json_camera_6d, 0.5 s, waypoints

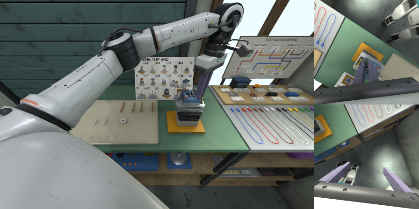R 438 137 156, 0 74 67, 83 38 -42, 128. L 188 -45 460, 0 75 67, -76 43 -48, 12. Base. Head 34 42. Camera 505, 0 -74 -67
{"right": {"position": [0.438, 0.137, 0.156], "rotation": [0.560, -0.553, 0.617, 0.828, 0.375, -0.416], "gripper": 0.128}, "left": {"position": [0.188, -0.045, 0.460], "rotation": [0.649, 0.508, -0.567, -0.761, 0.432, -0.484], "gripper": 0.012}, "base": [0.000, 0.000, 0.000], "head": [0.593, 0.731]}

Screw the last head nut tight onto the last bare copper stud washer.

{"right": {"position": [0.438, 0.137, 0.156], "rotation": [0.560, -0.553, 0.617, 0.828, 0.375, -0.416], "gripper": 0.128}, "left": {"position": [0.187, -0.046, 0.460], "rotation": [-0.354, 0.623, -0.698, -0.935, -0.240, 0.260], "gripper": 0.000}, "base": [0.000, 0.000, 0.000], "head": [0.593, 0.731]}
